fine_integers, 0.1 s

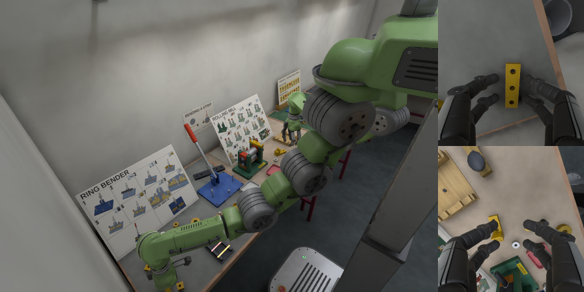R 421 -287 111, 0 0 -100, -87 49 0, 39, tips 18 -27 146, 18 27 146, -18 28 147, -18 -27 146. L 337 617 19, 0 0 -100, -89 45 0, 38, tips 18 27 147, 18 -27 147, -18 -27 146, -18 27 147. Base. Camera -61 698 841, 61 -55 -58, -71 -71 -7
42133,-28712,11057,15897,-27062,35,3868,1826,-2731,14646,1842,2737,14628,-1842,2769,14681,-1842,-2748,14626,33671,61722,1854,-16411,26761,-31,3798,1844,2702,14670,1842,-2696,14656,-1842,-2735,14640,-1842,2729,14654,0,0,0

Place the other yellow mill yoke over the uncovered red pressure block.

42105,-28752,11054,15904,-27073,10,3844,1819,-2763,14642,1842,2753,14626,-1842,2742,14678,-1842,-2782,14618,33655,61716,1405,-16407,26728,-5,3863,1844,2710,14668,1842,-2705,14650,-1842,-2772,14634,-1842,2816,14651,8,-4,-1
